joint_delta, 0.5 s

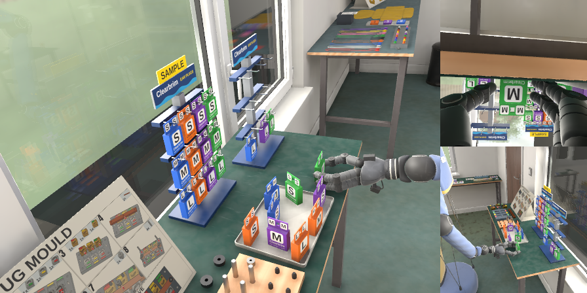R joints 28 56 -100 91 61 -11 -29, 673 -387 31, 96 21 -20, -21 98 1, 68, tips 0 -46 176, 15 44 178, -15 44 178. Torso joints 917. Base. Camera 325 494 692, 57 -65 -50, -80 -59 -13

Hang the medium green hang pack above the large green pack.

R501501501502497498500490t500505500i500496500m500495500 B500500500
